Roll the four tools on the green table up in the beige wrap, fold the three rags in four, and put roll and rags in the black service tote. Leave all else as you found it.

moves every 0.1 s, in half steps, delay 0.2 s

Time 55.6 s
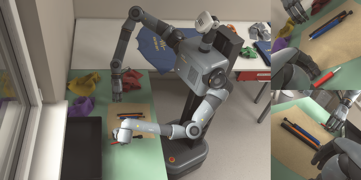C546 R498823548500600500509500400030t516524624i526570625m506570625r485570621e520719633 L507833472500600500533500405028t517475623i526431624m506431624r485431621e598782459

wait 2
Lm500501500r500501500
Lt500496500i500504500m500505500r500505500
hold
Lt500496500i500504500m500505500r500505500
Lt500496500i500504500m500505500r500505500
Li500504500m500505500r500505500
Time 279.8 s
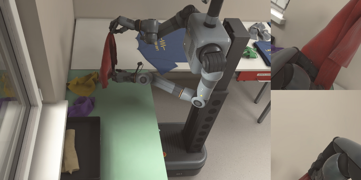C546 R485711570430570512431429512000t514541623i523545623m506554625r487548621e549753628 L492788571452534580586500552008t517468623i524445625m506442625r487443621e619778515

Lt500496500i500505499m500505500r501506500
Lt500495500m500505500r500505500
Lt500495500m500505500
Lt500494500
Lt501493499
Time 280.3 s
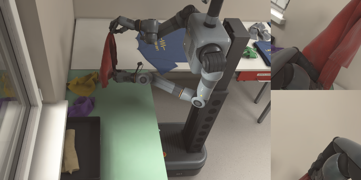C546 R485711570430570512431429512000t514541623i523544623m506554625r487548621e549753628 L492787571451534580586500552000t516464624i524450625m506450625r487451622e619778515

Lt501491497i500504498m500503498
Lt503479492i499512495m500508496
Lt504469486i499518492m500511494
Lt505467484i498519491m500511494
hold
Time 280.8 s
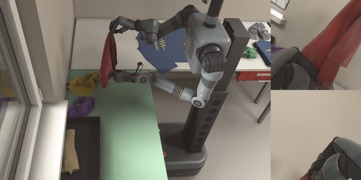C546 R485711570430570512431429512000t514541623i523544623m506554625r487548621e549753628 L492787571451534580586500552000t516462624i524450625m506451625r487452621e619778515

hold
hold
hold
hold
hold
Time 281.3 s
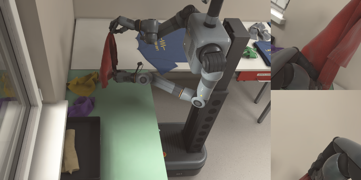C546 R485711570430570512431429512000t513541623i523544623m506554625r487548621e549753628 L492787571452534580586500552000t515461624i524451624m506451625r487452621e619778515

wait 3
R501502506 L499492489498500499500
R500502513500498497500 L499484476494502498500e486502450
R500504518500496497500 L501478464487502497500e480502430
R501504521500496497500 L501474457484502497500e479498428
R501506524500496497500 L502472453484502497500
R500506526500496497500 L502470453483502496500
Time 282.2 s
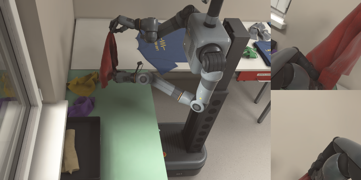C546 R485712572431571511430430511000t513541623i523544623m506554625r487548621e550754630 L492785567453539579586502551000t515461624i524451624m506451625r487452621e616779506

R500504526498496499500e513504529 L501472454483502496500
R500506526498496499500 L498470455484502497500
R500506526500496497500 L500470453484502497500
R500506526500496497500 L501470452483502496500
R501504524500496497500 L501472454483502496500
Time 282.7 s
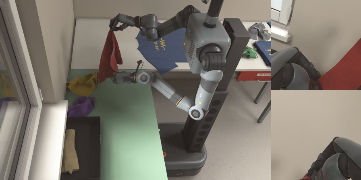C546 R485713579432573508428431509000t513541623i523544623m506554625r487548621e554756637 L492778554455552573587507549000t515460624i524451624m506451625r487452621e611776489

R501506524500496497500 L501470457481502498500e479476449
R501512521498496496500 L500462462480500499500e478476454
R502518517494496495500 L500454469479500504500e477480465
R500522516492496494500 L499452473478500505500e476482473
R501522514492496494500 L500452474475500505500e472480474
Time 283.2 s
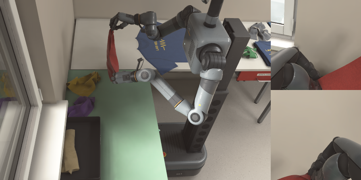C546 R485716586435576504425434506000t513541623i523544623m506554625r487548621e559758643 L492768540458566562588514546000t515460624i524451624m506451625r487452621e606770476

R500522513492496494500 L500452474475498505500e472478474
R500522513492496494500 L499452473478498505500
R500522516492496494500 L497450475478500505500
R501522514494496492500 L500452474476500504500
R500522513494496492500 L500452474475500505500
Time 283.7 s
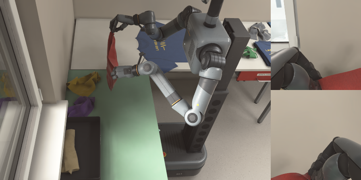C546 R485722589439579496421440508000t513541623i523544623m506554625r487548621e566761646 L492756533454576546587527542000t515460623i524451624m506451625r487452621e599765468

R500522513492496494500 L500452474475500505500
R500522516492496494500 L499452473476500504500
R501522514492496494500 L499454476478498505500
R500516510494498495500 L500464482483498505500
R501510506 L500478487487500503500e489482486
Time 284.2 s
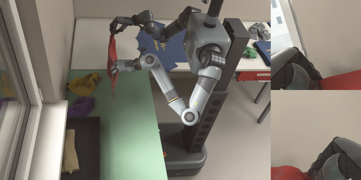C546 R486728592445582488417445509000t513541623i523544623m506554625r487548621e573764648 L492744526451582530585539535000t515460623i524451624m506451625r487452621e592758463

R500506503498500499500 L501488493e493486489
hold
L500500500
hold
hold
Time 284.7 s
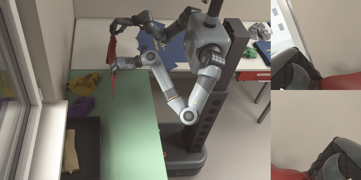C546 R486731594447583485415448510000t513541623i523544623m506554625r487548621e576765649 L492738522449583522584544531000t515460623i524451624m506451625r487452621e589754460

hold
hold
hold
hold
hold
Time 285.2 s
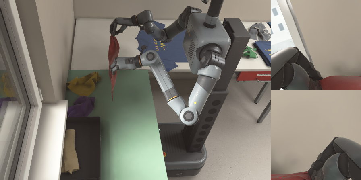C546 R486731594447583485415448510000t513541623i523544623m506554625r487548621e576765649 L491739522449583522584544531000t515460623i524451624m506451625r487452621e589754460

hold
hold
hold
hold
hold
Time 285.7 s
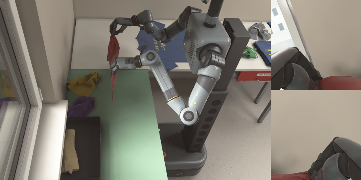C546 R486731594447583485415448510000t513541623i523544623m506554625r487548621e576765649 L492739522449583522584544531000t515460623i524451624m506451625r487452621e589754460

hold
hold
hold
hold
hold
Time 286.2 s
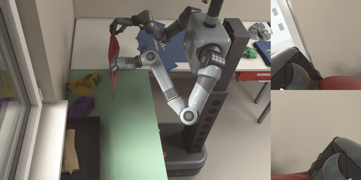C546 R486731594447583485415448510000t513541623i523544623m506554625r487548621e576765649 L492739522449583522584544531000t515460623i524451624m506451625r487452621e589754460

hold
hold
hold
hold
hold
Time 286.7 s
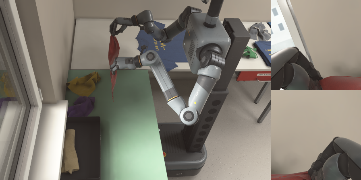C546 R486731594447583485415448510000t513541623i523544623m506554625r487548621e576765649 L492739522449583522584544531000t515460623i524451624m506451625r487452621e589754460

hold
hold
hold
hold
hold
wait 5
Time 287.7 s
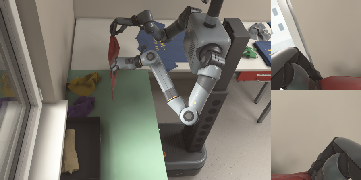C546 R486731594447583485415448510000t513541623i523544623m506554625r487548621e576765649 L492739522449583522584544531000t515460623i524451624m506451625r487452621e589754460

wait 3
R500510500495498496500 L501492506496498502500
R500522500489498494500 L500482510492496504500
R501534498482498490500e525512497 L497472516488496505500
R501542498479500488500 L496468520486496507500
R501544498477500487500 L498466522484494507500
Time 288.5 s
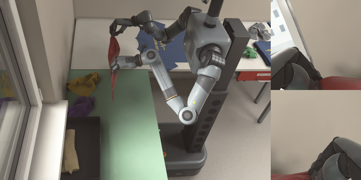C546 R486733594449584483414450510000t513541623i523544623m506554625r487548621e577766648 L492737523448583520584545531000t515460623i524451624m506451625r487452621e587754461

R501546498476498488500 L498464522484492507500
R503546497476498488500 L498464522484494507500
R503546497476498488500 L498466522484494507500
R504546493476498488500 L498470522486494507500
R504546485476496488500 L497472523486496507500
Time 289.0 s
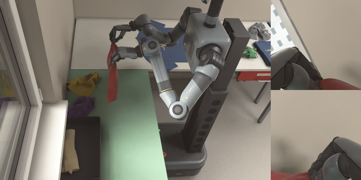C546 R487745592459583463409464519000t513541623i523545623m506554626r487548621e587771646 L490728528441581504578555528000t515460623i524451624m506451625r487452621e575750465

R504546480476496491500 L497474523488498505500e465478515
R503548474478496492500 L497476523489498507500
R504546473477496494500 L497478523489496507500
R504546473477494494500 L495478525489496507500
R504548473475494493500 L495478525491498505500
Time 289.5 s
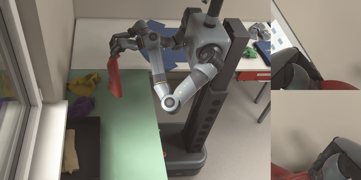C546 R488757588468578446405476522000t513541623i523545623m506554626r487548621e596775641 L489721533437577493574563524000t515460623i524451624m506451625r487452621e565745471

R505546475478496492500 L497478523489498504500
R505534478484496495500 L499482517492498504500
R504522485490498497500 L500490513495500503500
R501510493494498498500
R500504497 L500498500
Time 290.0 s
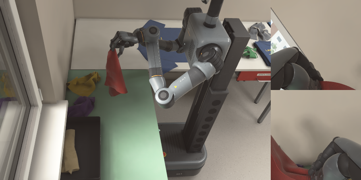C546 R489769580475566429403487522000t513541623i523545623m506554626r487548621e603776637 L488715539434573483570569520000t515459623i524451624m506451625r487452621e557741477

L500498500
hold
hold
hold
hold
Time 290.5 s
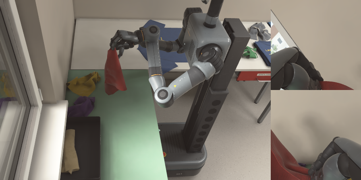C546 R489771579477564426403489521000t513541623i523545623m506554626r487548621e604776637 L488714540433572482569570519000t515459623i524451624m506452625r487452621e557740477

hold
hold
hold
L500500500
Rt507526488i499491496m500490495r500502500
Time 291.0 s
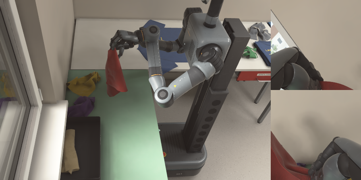C546 R489771579477564427403489521000t513541623i523545623m506554626r487548621e604776637 L488714540433572482569570519000t515459623i524451624m506451625r487452621e557740477

R502500501497502500500t505508496i501505501m500502498r499507500
R502502501t503485500i502524502m500514499r498523500
Rt502477500i502527502m500519500r498525500
R502502501499500502500t502476501m500516500
Rt501486500i501513499m500510499
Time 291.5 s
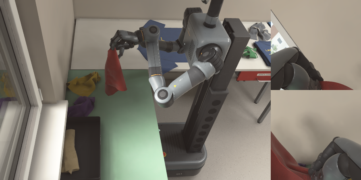C546 R490771579476563426403489522000t514541622i524550625m506558625r487556621e605777637 L488714540433572482569570518000t515459623i524451624m506452625r487452621e557740477

R499500502t501495500m500503499r500503500
hold
R500500500
Ri500501500
hold
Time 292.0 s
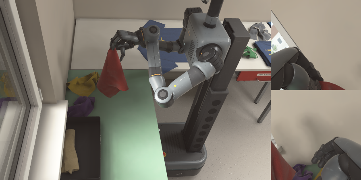C546 R489771579476562426403489522040t517518623i526574625m506575624r485575621e605777637 L488714540433572482569570518000t515459623i524451624m506452625r487452621e557740477

hold
hold
hold
hold
hold
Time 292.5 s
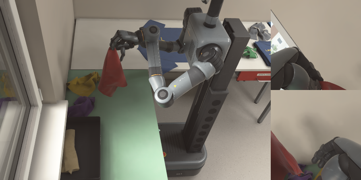C546 R490772579476562426403489522040t517518623i526575625m506575624r485575621e605777637 L488714540433572482569570518000t515459623i524451624m506452625r487452621e557740477

hold
R502502504496500499500
R502504510491498498500
R503508515488496498500
R505510519486494499500
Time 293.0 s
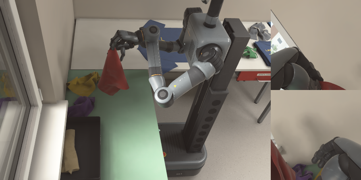C546 R490772579476561425403489522040t517518623i526575625m506575624r485575621e605776637 L488714540433572482569570518000t515459623i524451624m506452625r487452621e557740477

R506512521484494497500 L500500500500498500500
R506510521486494499500e509486536
R505510519486494499500
R505510519484496497500
R505510519484496497500
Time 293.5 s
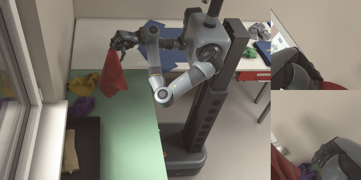C546 R491774584481552416402494518040t517518623i526575625m506575624r485575621e608774644 L488714540433572482569570519000t515459623i524451624m506452625r487452621e557740477

R505510519486494499500
R505510519486494499500
R505510519485494496500
R503508515488496498500
R502504510493498499500
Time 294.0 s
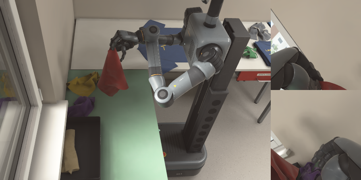C546 R492776589486539409401498514040t517518623i526575625m506575624r485575621e610770653 L488714540433572482569570519000t515459623i524451624m506452625r487452621e557740477

hold
hold
hold
R500500500
hold
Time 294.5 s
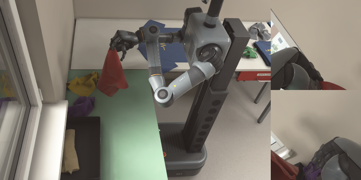C546 R493777591488534407401500512040t517518623i526575625m506575624r485575621e610768656 L488714540433572482569570519000t515459623i524451624m506452625r487452621e557740477

hold
hold
hold
hold
hold
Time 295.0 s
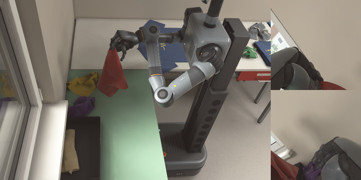C546 R493777591488534407401500512040t517518623i526575625m506575624r485575621e610768656 L488714540433572482569570519000t515459623i524451624m506452625r487452621e557740477

hold
hold
hold
hold
hold
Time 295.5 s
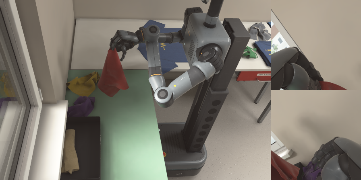C546 R493777591488534407401500512040t517518623i526575625m506575624r485575621e610768656 L488714540433572482569570519000t515459623i524451624m506452625r487452621e557740477

hold
Re496492515
Re487472544
R501500498e479456563
R500502500498500499500e475448565
Re473448558
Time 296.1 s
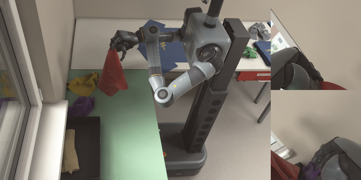C546 R493777591488534407401500513040t517518623i526575625m506575624r485575621e609766660 L488714540433572482569570519000t515459623i524451624m506452625r487452621e557740477

Re474450548
Re476456539
Re477462531
Re482470522
R502500501e485476516
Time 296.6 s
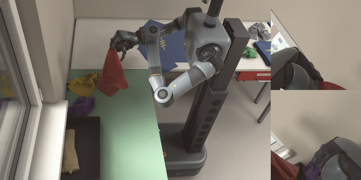C546 R493777591488534407401500512040t517518623i526575625m506575624r485575621e602753674 L488714540433572482569570519000t515459623i524451624m506452625r487452621e557740477

Re487480513
hold
Re491490505
hold
hold
